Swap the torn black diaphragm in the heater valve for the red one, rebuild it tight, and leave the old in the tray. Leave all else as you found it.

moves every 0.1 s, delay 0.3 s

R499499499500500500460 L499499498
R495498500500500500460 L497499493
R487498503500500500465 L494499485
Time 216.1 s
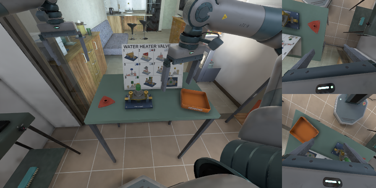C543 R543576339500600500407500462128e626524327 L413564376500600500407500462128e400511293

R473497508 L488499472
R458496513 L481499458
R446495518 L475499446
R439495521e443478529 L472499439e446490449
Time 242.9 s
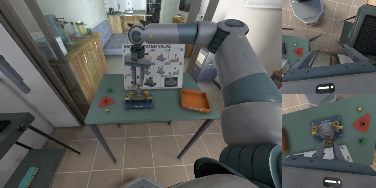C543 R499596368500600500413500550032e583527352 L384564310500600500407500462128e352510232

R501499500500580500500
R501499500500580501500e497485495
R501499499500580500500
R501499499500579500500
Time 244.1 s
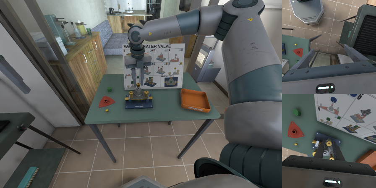C543 R499596368500600500600500506032e580512347 L384564310500600500407500462128e352510232

R501498499500575500500
R501498499501534500500
R501499499500485500468e499504502
R501499500500446500500
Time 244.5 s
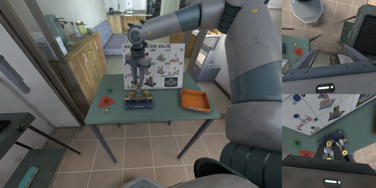C543 R499596368500600500568500427032e578505344 L384564310500600500407500462128e352510232

R501500499500426500500
R501500499500420500500
R501500500500419500500e505522510
R501500500500420500500
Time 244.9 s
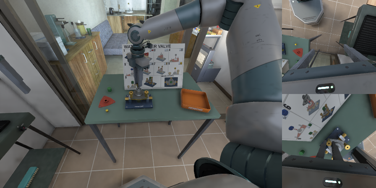C543 R499596368500600500574500433023e579507345 L384564310500600500407500462128e352510232

R501500500500420500500
R501500500500420500500e503519508
R501500500500420500500
R501500500500420500500
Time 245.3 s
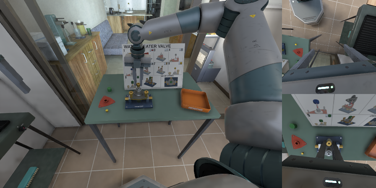C543 R499596368500600500599500513023e581514348 L384564310500600500407500462128e352510232

R501500500501420500500e501516506
R501500499501420500500
R501500499501420500500
R501500499501420500500
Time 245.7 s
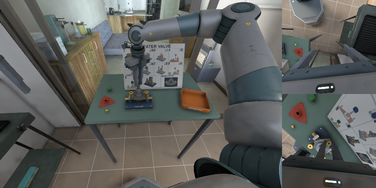C543 R499596368500600500555500584023e582519350 L384564310500600500407500462128e352510232

R501500499501420500500e500515505
R501500499501420500500
R501500499500420500500
R501500499500420500500e499512504
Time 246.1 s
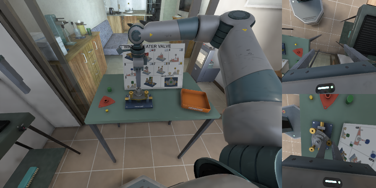C543 R499596368500600500473500596023e583524351 L384564310500600500407500462128e352510232

R501500499500420500500
R501500499500420500500
R501500499500420500500
R501500499500420500500e499513504
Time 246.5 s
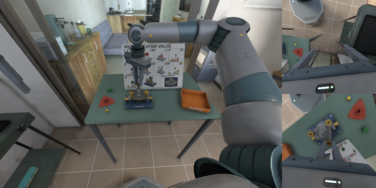C543 R499595368500600500409500542023e583527352 L384564310500600500407500462128e352510232

R501499499500420500500
R501499499500424500500
R501500499500444500500
hold
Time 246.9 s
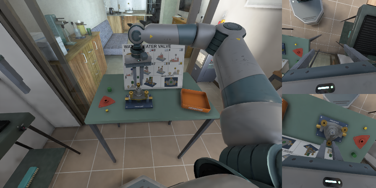C543 R499596368500600500409500459023e583531353 L384564310500600500407500462128e352510232

hold
hold
hold
hold
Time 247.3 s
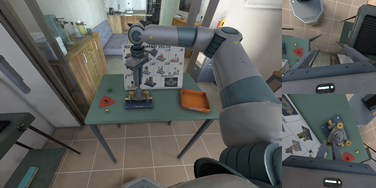C543 R499596368500600500446500416023e583534354 L384564310500600500407500462128e352510232

R501500499500524500510e499495499
R501500499500548500509
R501499499500569500500
R501498499500577500500e500488497
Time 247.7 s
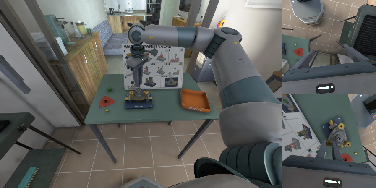C543 R499596368500600500447500415023e583534354 L384564310500600500407500462128e352510232

R501498499500580500500
R500498499500580501500
R500499499500581501500e498489497
R501499499500581500500
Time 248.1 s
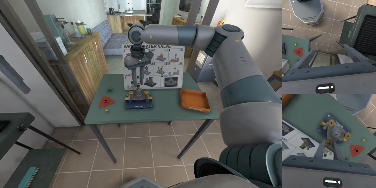C543 R499596368500600500405500468032e583530353 L384564310500600500407500462128e352510232

R501499499500581500500
R501499499500581500500e497487497
R501499499500581501500
R501500499500581501500
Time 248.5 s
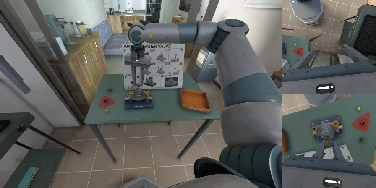C543 R499595368500600500414500552032e583526352 L384564310500600500407500462128e352510232

R501499500500581500500e497486496
R501499500500581500500
R500499500500581500500
R500499499500582500500e495484495
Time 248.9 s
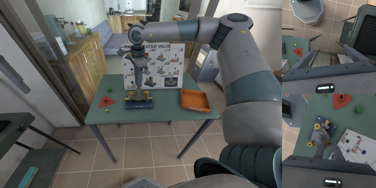C543 R499596368500600500484500599032e583522351 L384564310500600500407500462128e352510232

R500499499500582500500
R501499499500581500500
R501499499500581500500e494483494
R501499499500581500500
